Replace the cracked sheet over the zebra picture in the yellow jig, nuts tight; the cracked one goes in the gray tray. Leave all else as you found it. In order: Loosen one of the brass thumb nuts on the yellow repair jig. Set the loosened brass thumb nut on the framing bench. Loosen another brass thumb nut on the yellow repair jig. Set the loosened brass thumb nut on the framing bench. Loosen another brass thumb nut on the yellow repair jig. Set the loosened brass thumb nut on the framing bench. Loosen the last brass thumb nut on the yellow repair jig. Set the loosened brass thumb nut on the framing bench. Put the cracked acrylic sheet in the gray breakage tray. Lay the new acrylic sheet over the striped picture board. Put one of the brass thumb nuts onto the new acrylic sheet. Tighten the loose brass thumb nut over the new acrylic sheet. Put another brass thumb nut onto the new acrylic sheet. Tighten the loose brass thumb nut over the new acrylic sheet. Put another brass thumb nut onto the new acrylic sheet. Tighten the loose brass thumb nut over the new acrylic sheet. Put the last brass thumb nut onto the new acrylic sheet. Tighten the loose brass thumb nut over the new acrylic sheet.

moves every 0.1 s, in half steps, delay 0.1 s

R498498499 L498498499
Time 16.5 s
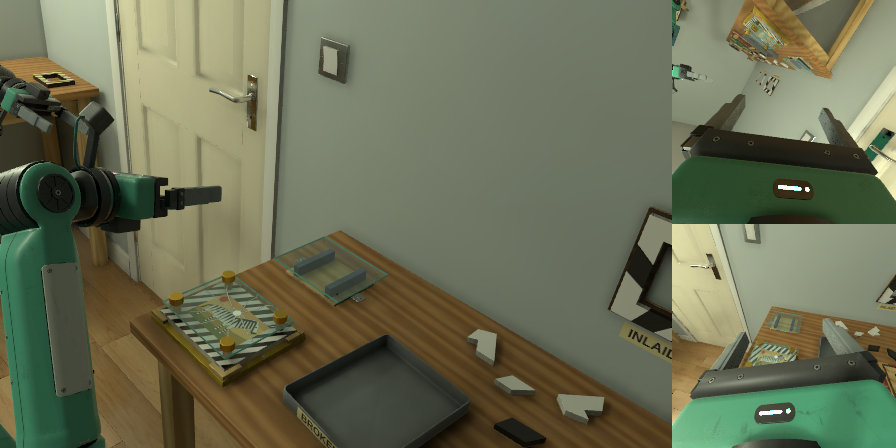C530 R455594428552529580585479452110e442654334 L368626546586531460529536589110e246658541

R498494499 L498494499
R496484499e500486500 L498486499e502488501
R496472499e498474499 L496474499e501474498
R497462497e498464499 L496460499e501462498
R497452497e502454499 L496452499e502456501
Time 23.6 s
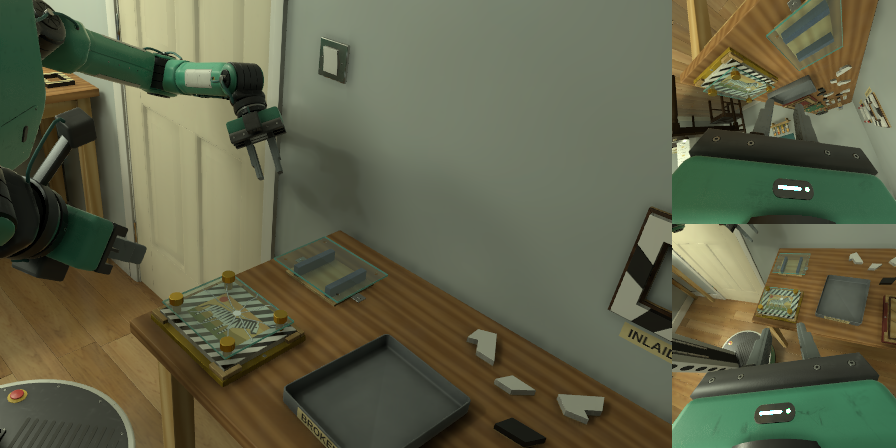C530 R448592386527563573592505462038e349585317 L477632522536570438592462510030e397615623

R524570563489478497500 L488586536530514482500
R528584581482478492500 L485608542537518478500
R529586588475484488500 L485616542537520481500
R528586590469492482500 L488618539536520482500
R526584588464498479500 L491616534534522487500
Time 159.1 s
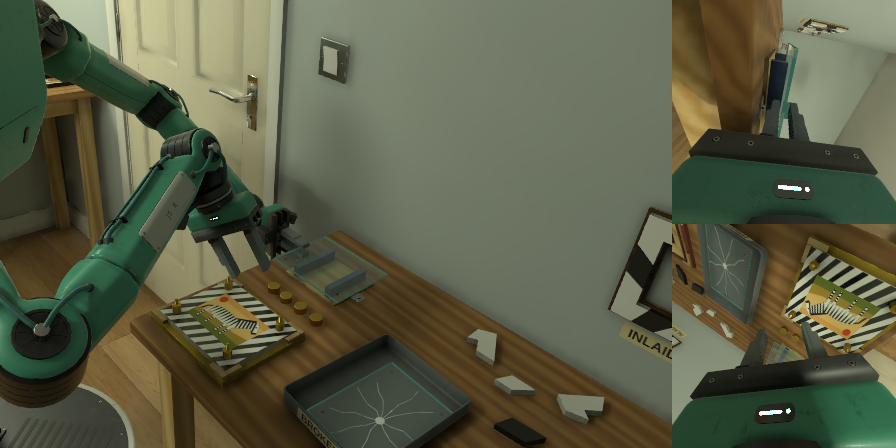C530 R476644454546588489414547520050e425620374 L498675522569500428500400500013e396632613

hold
L499494499
L497484497
L492472494
L475462480
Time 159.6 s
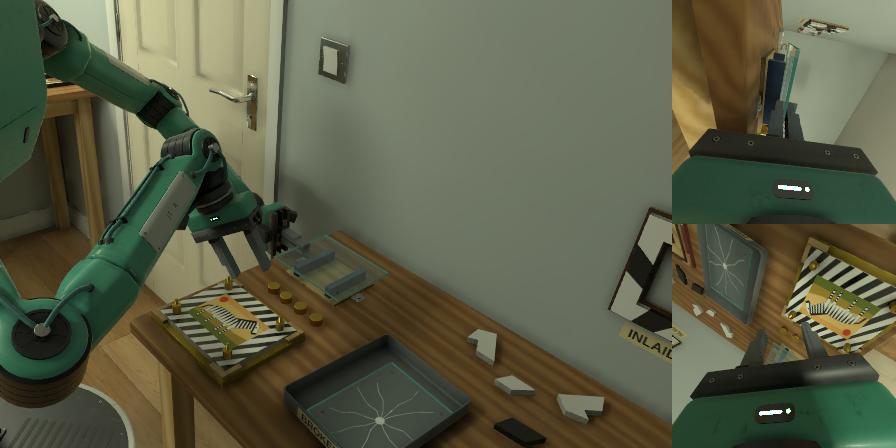C530 R476644454546588489414547520050e425620374 L498673521569501428500400499003e396632613

L460454464
L450452454
L443456449
L435468438
L428478430
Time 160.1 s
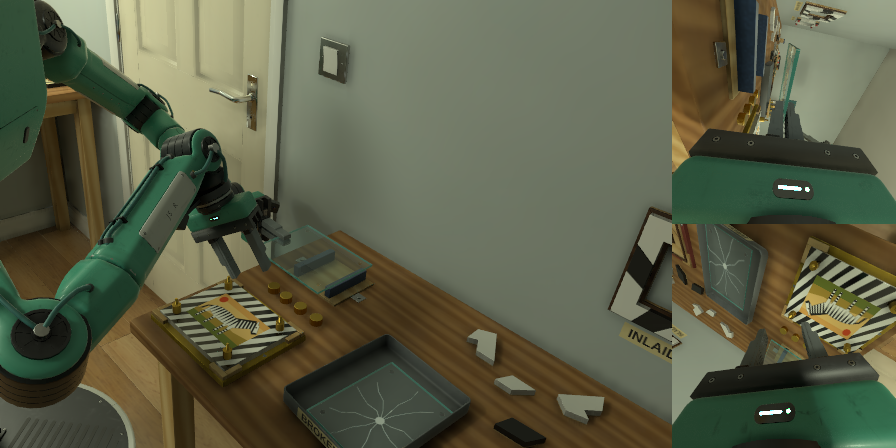C530 R476644454546588489414547520050e425620374 L486662511569501428501400499003e386636614

L425488427
L423494425
L423498422
L423498425
L425498427
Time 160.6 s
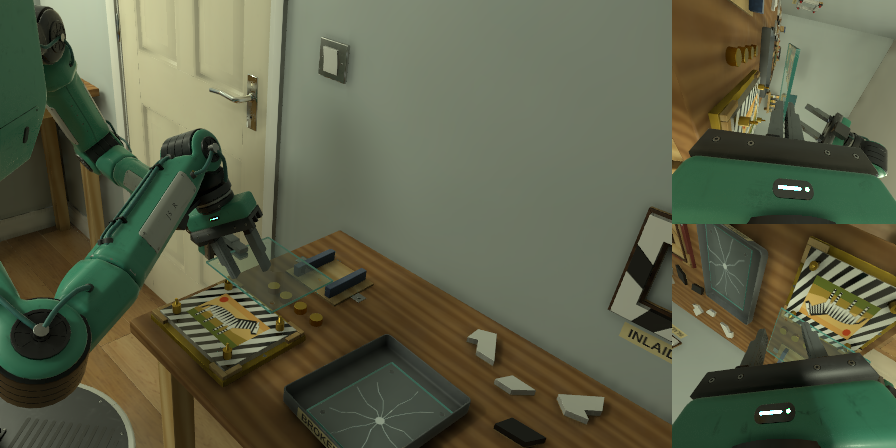C530 R476644454546588489414547520050e425620374 L466661490569501428500400499003e363659596

L432500432
L448508448499500499500
L465516467
L478524480
L485526487
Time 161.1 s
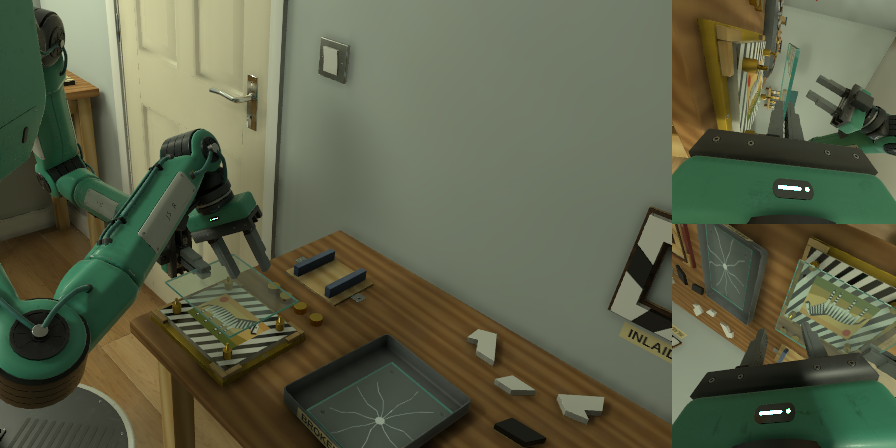C530 R476644454546588489414547520050e425620374 L452663476569500428500400500003e346668579

L492514494
L496504498
hold
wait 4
L499498499
L501502499
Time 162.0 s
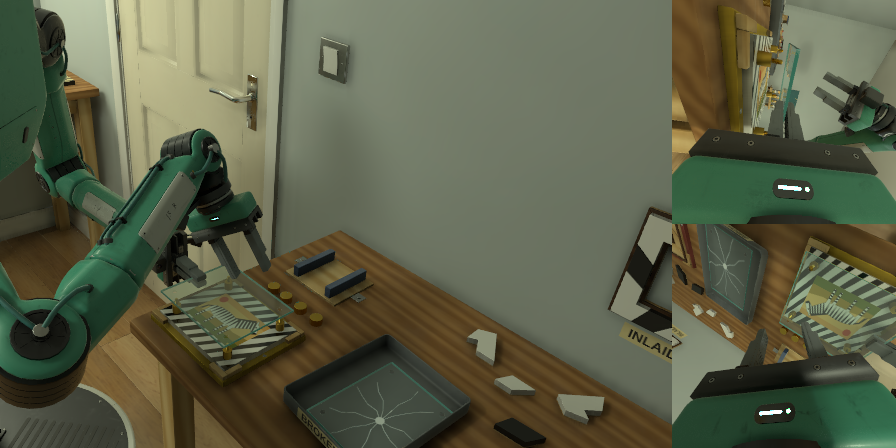C530 R476644454546588489414547520050e425620374 L451667475569500427500400500003e345668579

L503506497
L502506496
L500506497
L499508499
L497508500
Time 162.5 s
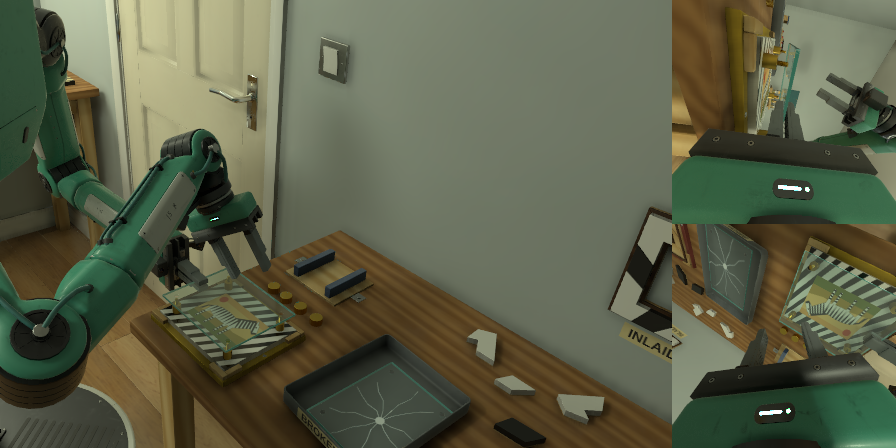C530 R476644454546588489414547520050e425620374 L452669474569500428500400500003e347668578

L497506500
L497506500
L497508500
L499508501
L500508500
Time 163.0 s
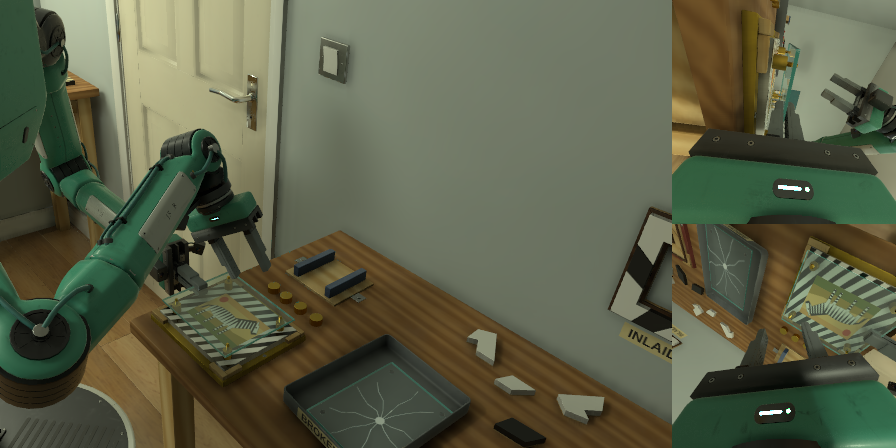C530 R476644454546588489414547520050e425620374 L451671474569500428500400500003e348668580

L499504499
L497500500
hold
hold
R497498500500500500488 L497500500500500500510
L497500500500500500509
